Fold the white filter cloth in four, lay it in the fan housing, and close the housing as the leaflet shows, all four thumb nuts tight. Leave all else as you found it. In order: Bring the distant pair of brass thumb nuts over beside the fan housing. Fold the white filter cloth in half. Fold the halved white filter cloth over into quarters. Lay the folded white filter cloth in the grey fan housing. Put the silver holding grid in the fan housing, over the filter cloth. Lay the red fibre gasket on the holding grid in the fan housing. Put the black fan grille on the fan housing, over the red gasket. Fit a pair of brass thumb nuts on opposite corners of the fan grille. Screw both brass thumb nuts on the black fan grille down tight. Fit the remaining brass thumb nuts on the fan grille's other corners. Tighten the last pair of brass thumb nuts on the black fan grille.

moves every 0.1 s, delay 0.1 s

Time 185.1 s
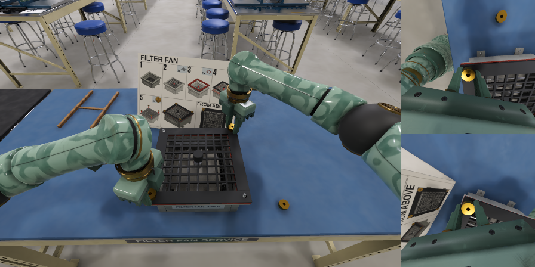C546 R530614360500600500556500417027e577559306 L471613300500600500527500596027e403579288 E500546

hold
R502500500500476499517 L500499500500475500517
R502500500500451499500 L500499500500450500500e496487505
R500500499500439500500 L500499499500439500500
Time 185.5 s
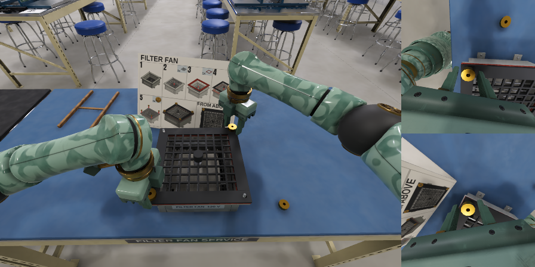C546 R530614360500600500580499440044e577560306 L471613301500600500493500600044e402576289 E500546

R500499499500438500500 L500500499500439500500
R500499500500439500500 L500500499500439500500e496485505
R500499500500440500500 L500500499500439500500
R500500499500439500500 L500499499500439500500
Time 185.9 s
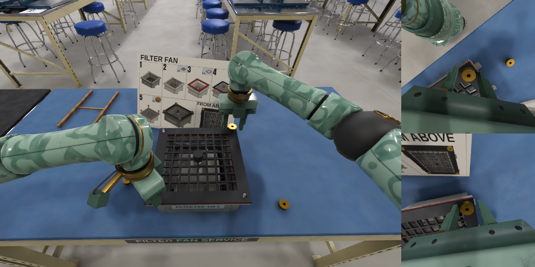C546 R530613360500600500597500525044e577564305 L471613300500600500418500557044e401569291 E500546

R500500499500439500500 L500499500500439500500e498485503
R500500499500438499500 L500499499500439500500
R499499500500438499500 L500499499500439500500
R499499500500439500500 L500500500500439500500
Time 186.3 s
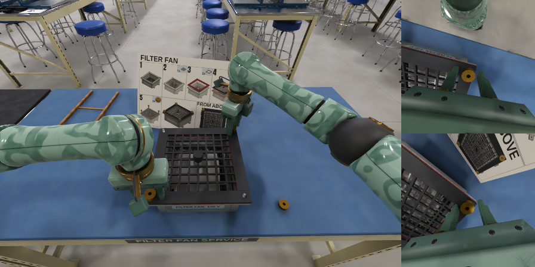C546 R530614360500600500540500592044e575567305 L471613300500600500404500471044e400562293 E500546

R500500500500440500500 L500500500500439500500e499488503
R500500499500439500500 L500499499500439500500
R500499499500439499500 L500499499500439500500
R500499499500439500500 L499499500500439501500
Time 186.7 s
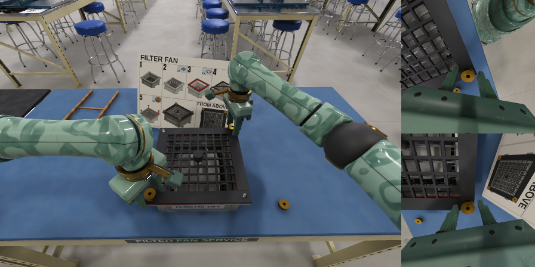C546 R530614360500600500454500589044e574569304 L471613300500600500463500407044e399556294 E500546

R500500500500439500500 L499500499500439501500e501488503
R500500500500439500500 L500500499500439500500
R500499500501439500500 L500500499500439500500
R500499499501439500500 L500499500500439500500
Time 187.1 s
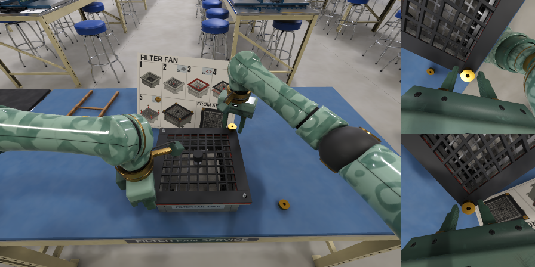C546 R530613360500600500402500520044e572571303 L471613300500600500549500413044e400550295 E500546

R500500499500439500500 L501499499500439500500e502488502
R500500500500439499500 L500499499500439500500
R500499500500438499500 L500499500500439500500
R500499499500438500500 L500499500500439501500
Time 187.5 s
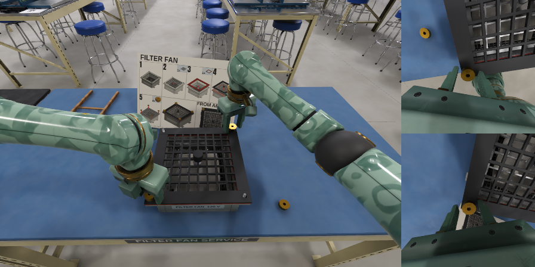C546 R530613360500600500423500436044e571573303 L471613300500600500599500484044e400545296 E500546

R500499499500447500460 L500500499500447501460e502491501
R500500500500489500460e497503498 L500500499500488500460
R500500500500534500460 L500500499500533499462
R501500500500557500490 L500500499500557500500
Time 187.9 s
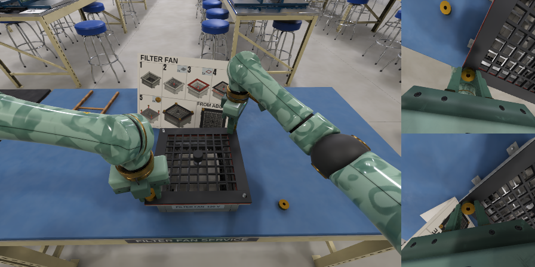C546 R530613360500600500438500421029e570574303 L472613300500600500600500505029e401544296 E500546

R501500500500562500490 L500500500500562500500
R501500500500563500490 L500500500500562500500
R501500500500563500500 L501500500500562500500e498515498
R502500500500562500500 L501499499499561500500
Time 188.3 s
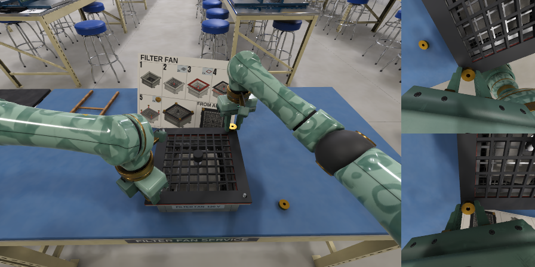C546 R530613360500600500400500499029e572572303 L471613300500600500566501425029e400549295 E500546

R502500500501562500500 L501499499499561500500
R502500500501562500500 L501499499499561499500
R502500500500562500500e502497501 L501500499499561499500e499516497
R502500500500562500500 L501500499500561500500
